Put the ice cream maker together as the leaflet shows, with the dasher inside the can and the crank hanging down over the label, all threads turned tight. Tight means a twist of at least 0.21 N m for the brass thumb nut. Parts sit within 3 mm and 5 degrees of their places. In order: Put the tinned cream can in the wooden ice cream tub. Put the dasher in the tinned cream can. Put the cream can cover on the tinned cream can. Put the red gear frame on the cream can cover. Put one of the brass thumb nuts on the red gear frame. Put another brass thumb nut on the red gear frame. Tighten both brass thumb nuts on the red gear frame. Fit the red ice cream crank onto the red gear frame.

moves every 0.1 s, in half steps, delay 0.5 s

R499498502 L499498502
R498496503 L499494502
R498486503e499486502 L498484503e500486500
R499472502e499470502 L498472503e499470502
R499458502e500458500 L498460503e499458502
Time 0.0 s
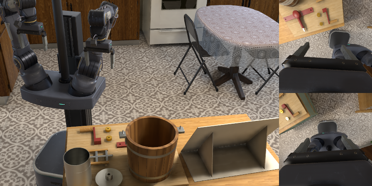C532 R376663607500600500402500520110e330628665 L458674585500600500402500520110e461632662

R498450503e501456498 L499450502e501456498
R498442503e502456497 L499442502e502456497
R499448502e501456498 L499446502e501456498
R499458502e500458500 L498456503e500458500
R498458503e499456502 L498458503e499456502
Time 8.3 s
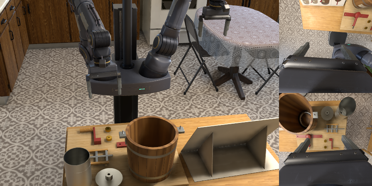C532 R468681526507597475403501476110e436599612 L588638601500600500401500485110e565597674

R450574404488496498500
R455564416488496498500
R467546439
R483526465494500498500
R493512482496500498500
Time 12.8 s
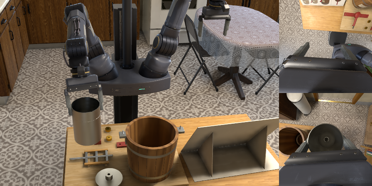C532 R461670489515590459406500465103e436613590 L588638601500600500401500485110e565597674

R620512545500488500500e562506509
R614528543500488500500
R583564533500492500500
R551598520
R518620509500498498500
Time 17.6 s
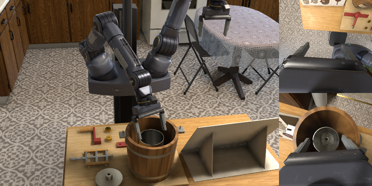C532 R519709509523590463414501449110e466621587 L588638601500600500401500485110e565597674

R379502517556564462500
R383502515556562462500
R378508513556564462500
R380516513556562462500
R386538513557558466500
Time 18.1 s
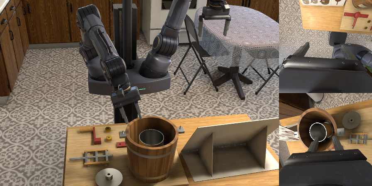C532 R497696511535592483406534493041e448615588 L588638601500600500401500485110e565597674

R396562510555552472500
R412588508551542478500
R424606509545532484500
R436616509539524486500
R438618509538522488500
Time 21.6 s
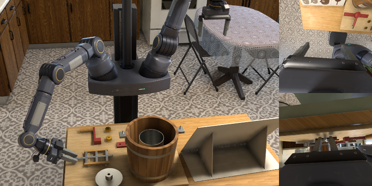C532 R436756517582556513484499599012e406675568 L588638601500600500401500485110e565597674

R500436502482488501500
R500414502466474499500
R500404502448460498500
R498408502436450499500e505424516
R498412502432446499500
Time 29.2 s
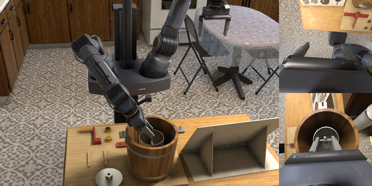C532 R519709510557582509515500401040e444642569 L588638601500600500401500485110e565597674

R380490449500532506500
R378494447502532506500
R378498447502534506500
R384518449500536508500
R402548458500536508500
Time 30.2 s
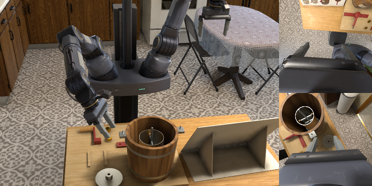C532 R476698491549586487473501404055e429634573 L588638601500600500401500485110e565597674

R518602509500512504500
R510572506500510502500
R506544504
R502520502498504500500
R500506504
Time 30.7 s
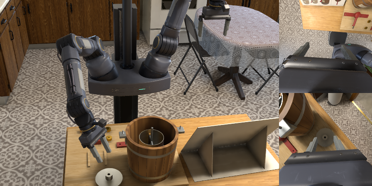C532 R473729489542588479454501411055e428641570 L588638601500600500401500485110e565597674

hold
hold
hold
hold
hold
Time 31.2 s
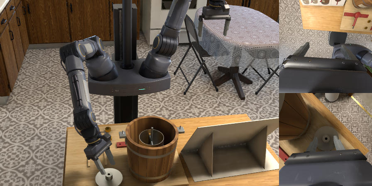C532 R475743490539589476448500414055e432648567 L588638601500600500401500485110e565597674

R500500500
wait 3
R500508500
R500520498502500500500
R500534498
R500540498
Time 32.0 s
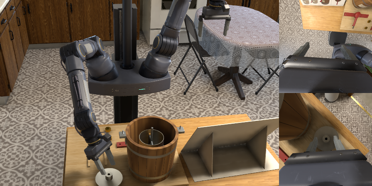C532 R475743489539589476448500414055e432649566 L588638601500600500401500485110e565597674

R500538500
R498526502498500500460
R498514502500500500460
R500504502500500500460
R500500502500500500460
R498498502500500500462
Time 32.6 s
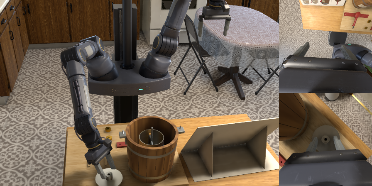C532 R475750489539589477448501414055e432654565 L588638601500600500401500485110e565597674

hold
R498494502 L498500502500500500475
R498482500 L488508496
R496462500 L476520491498500500500
R492430498 L453540480496500500500
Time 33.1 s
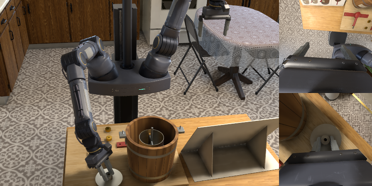C532 R476754489539589477448501414030e433657564 L588638601500600500401500485110e565597674

R488400496 L435556469494500498500
R486378495 L418572461494500498500
R486372497 L412576458492500500500
R486366495 L410580456492500500500
R486366495 L410580456492500500500
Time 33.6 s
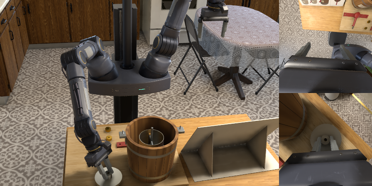C532 R475751488539589477448501414029e432655565 L586641599500600500401500485094e565597674

R488366496 L408582456492500498500
R498372502 L408580456492498498500
R539406520 L408580456492498500500
R584444541 L408582454490500500500
R612478555 L414582453490500500500
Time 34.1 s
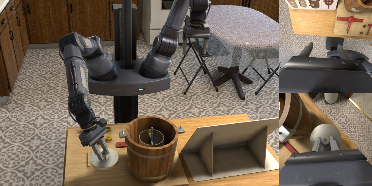C532 R472720487539589477448501414029e430638571 L565659589501600495401500485085e566597671

R621488559 L416586453492500500500
R623496561 L422594451494500500500
R619496559 L430598451494500500500
R610496556 L440602450492500500500
R600498552 L450608450
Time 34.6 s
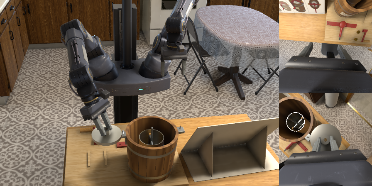C532 R478694490539589477448501414029e434627578 L541681577503599488401501484085e568598652

R563508533 L460614450494500500500
R527518515 L470612451
R506514506 L472606455496500498500
R502506504 L478596459
L485570471496500500500e470548447
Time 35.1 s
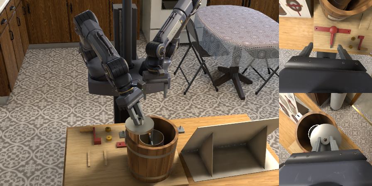C532 R510692505539589477448501414029e448620584 L522706564503599483401500484085e561604624

R500498504 L493540482e487532469
L498518490
L500508496
hold
hold
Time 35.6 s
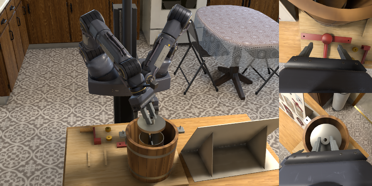C532 R519695509539589477448501414029e453620585 L513735551504598481401500484085e547618600

hold
L500498502
hold
L500496504
hold
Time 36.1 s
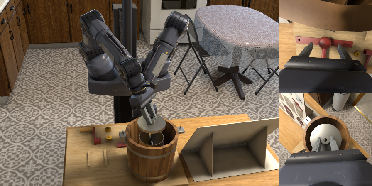C532 R519695510539589477448501414029e453620585 L512741549503598480401500484085e545622596

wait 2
R500510502498500500500
R502522502
R502530504
R500532502 L500502502
R500540502 L500514500
R500544502 L502528500
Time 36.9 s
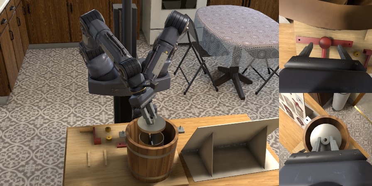C532 R519695509539589477448501414029e453620585 L512741549503598480401500484085e545622596

R500542504 L502542500
R498538504 L502550500
R498530502 L500548500500502498500
R498522502 L500536502
R498512502 L498518502
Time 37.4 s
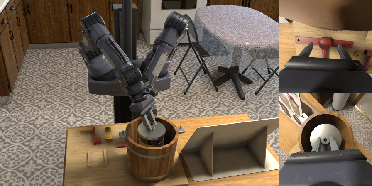C532 R519706509539589477448500414029e454623582 L512744549503598480401500484085e544624595

hold
L500500502
hold
R500502502500500502521 L500500502500500500460
L500498502500500500460
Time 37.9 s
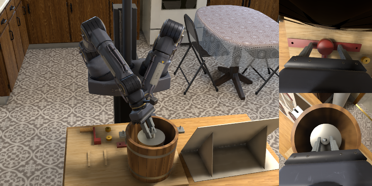C532 R519714510539589477448500414029e454626580 L513754548504598480401501485085e539630590

L500498502500500500460
L500498502500500500460
L500498502498500500460
L500498502498500500460
R500496502 L500496502500500500490
R500484502 L500484502500498500490
R500466502 L500464502500498500490
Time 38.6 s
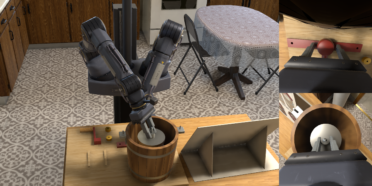C532 R519714510539589477448500414035e454626580 L513754548504598480401501485067e539630590

R500436504 L498430502500498500500
R494420506 L500400502500498500500e546452538
R466426511502504502500 L500380502500496500500
R435446521504508504500e469460531 L500372502500494500500
R401472528506512506500 L498368502500494500500
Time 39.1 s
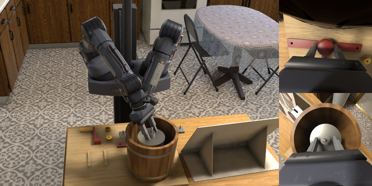C532 R519713509538589477448500414050e454626580 L513754548504598480401501484056e539630590

R381490535508514508500 L498368500500496500500
R369500535510516510500 L498364498500496500500
R369502537510516510500 L500372492500496500500
R371502537510516510500 L504396460
R374506541510516510500 L511424421
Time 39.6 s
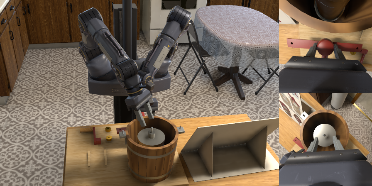C532 R512697511537590477446500416050e450617587 L513729549505598480402501481056e548616602

R376516551512520511500 L515458389500502500500
R391528565514522511500 L515486381498504500500e485560425
R409544584515524513500 L517496383498506500500
R436560597515524513500 L516496399
R462572606515522513500 L513494427498502500500
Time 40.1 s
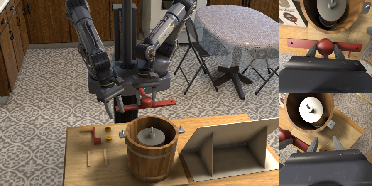C532 R479696520527594480434502425050e434607597 L513697545505598480403501478056e553607614

R484576607515522513500 L506496460498502500500
R498580608514522511500 L503494482
R506582602512520512500 L502494494
R521590585510516510500
R541596570508512508500
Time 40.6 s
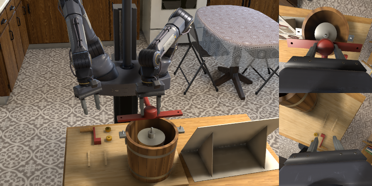C532 R453706539513598487420503440050e426602608 L517692516505598481402501481056e549622597

R556594546504508504500
R559582526
R545556512
R528532507
R514514503
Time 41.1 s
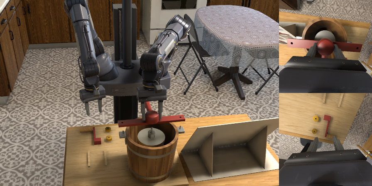C532 R452728565502600498410500456050e435603605 L518692509504598480402501482056e546626593

R506506502
hold
hold
hold
R502508502 L502508504500502500500
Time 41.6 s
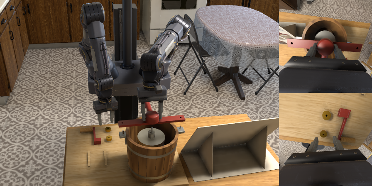C532 R464747571500600499409499459050e453613592 L518692509504598480402501482056e546626593

R504520502502500500500 L504520506500504500500
R506534502 L504524506502504500500
R504540500 L502520504
R502538502 L502518504500502500500
R502528502 L502514504
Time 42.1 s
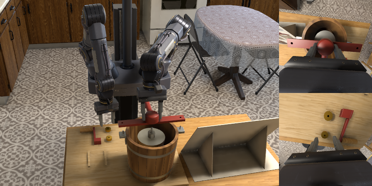C532 R465748571500600499409500459050e454614591 L518692509504598480402501482056e546626593

R500514502 L500510504
R500502502 L498508504
hold
hold
L500496504
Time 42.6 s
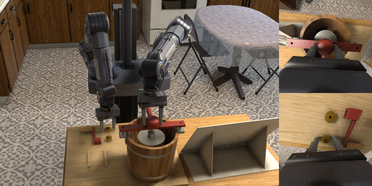C532 R466757571500600501409500459050e458621585 L519699510504598480401501485056e548627593

hold
R500498502500500500460
R500498502500500500460 L500500504
R500500502500500500460 L500506504
L500512504
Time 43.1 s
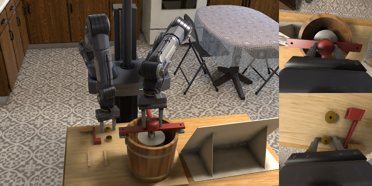C532 R466758571500600500409500459050e459622584 L519701510504598480401501485056e548628592

R500498502500500500460 L500512504
R500498502500500500469 L500506504
hold
hold
hold
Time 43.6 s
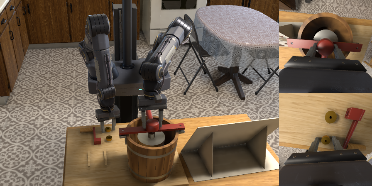C532 R466758571500600501409500459039e458622584 L519703510504598480401501485056e548628592

hold
hold
L500500502500500500519
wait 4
L500500504
R500490502 L500492504
R500476502 L500476504
R494450498498498500500 L498452502
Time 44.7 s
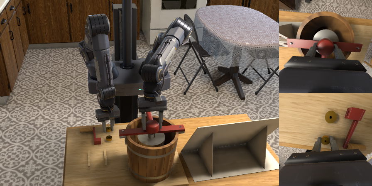C532 R466758571500600501409500459029e458622584 L519705510504598480401501485058e548629592

R486422491500492500500 L498428502
R469406477500480500500 L481430519502508500475
R446406460500466500500e412450550 L450454546506522498500
R430410449500456500500e404462544 L421480569510534498500
R424412443500454500500 L407498582512540498500
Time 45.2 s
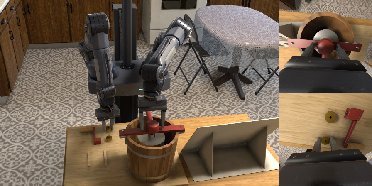C532 R466756571500600501409500459029e458620585 L519703510504598480401501485075e548628592

R422412443500452502500 L404506588512544498500e482488509
R422412443500450502500 L402510590512544498500
R426414443500452500500 L405514586512542498500
R426412443500452500500 L405524586512542498500
R428416447500454500500 L415546580512538500500
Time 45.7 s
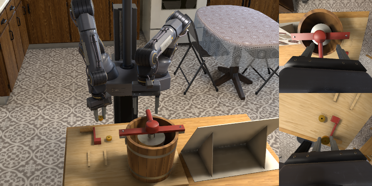C532 R456733563501600500421501439029e438607598 L510690518502599483400502499071e546622597

R434420449500456500500 L429574569510534500500
R448436460500464500500 L448598550506524500500
R467458473498476502500 L469612531504514500500
R481476487498488502500 L483620521502508500500e478552463
L491622514502506500500
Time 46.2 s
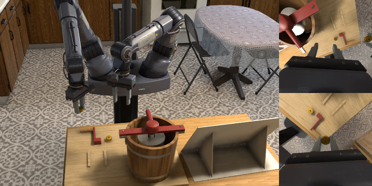C532 R436710548500600501454501411029e420603608 L484694540500600493407503538050e539619599

L491622512502506500500
L492608512
L492586510500504502500
L496556506
L500528504
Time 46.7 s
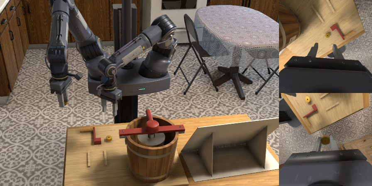C532 R423696538500600500480500402029e416604609 L470723552500600499417501556050e529632590

L500512504
hold
hold
hold
L502498502
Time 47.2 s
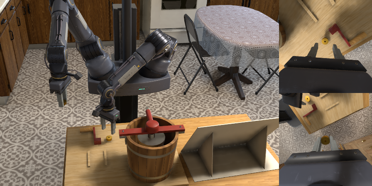C532 R423696538500600500480500402029e416604609 L468746554500600500419500559050e524641585

hold
R504498502 L504498502
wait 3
L502508500
L504520500
L504532500
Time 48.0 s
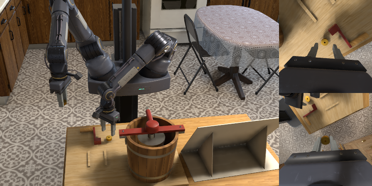C532 R423696538500600500480500402029e416604609 L468748555500600500419500559050e524642585

L504538500
L502534500
L502526502498500500460
L502512502498500500460
L502504504500500500460
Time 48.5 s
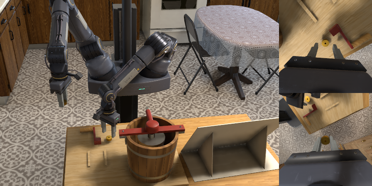C532 R423696538500600500480500402029e416604609 L469750554500600500419500559050e523643585

hold
L500498502500500500460
L500498502500500500471
L502496502
L502482502
